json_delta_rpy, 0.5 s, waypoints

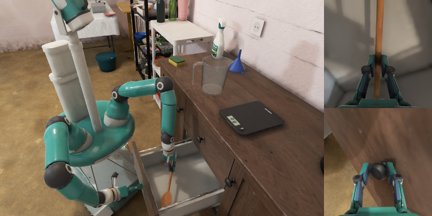R 435 -36 91, 20 88 -43, 60 24 76, 38. L 493 187 85, 20 -3 -98, -85 -50 -16, 13. Camera 947 -398 1111, -53 59 -61, 74 67 0

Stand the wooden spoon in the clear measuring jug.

{"right": {"position": {"x": -1.8, "y": -0.4, "z": -5.3}, "rotation": {"roll": -0.2, "pitch": 1.3, "yaw": -0.1}, "grip": 0.31}, "left": {"position": {"x": 1.9, "y": 35.8, "z": 190.6}, "rotation": {"roll": 21.3, "pitch": -2.4, "yaw": -9.4}, "grip": 0.00}}
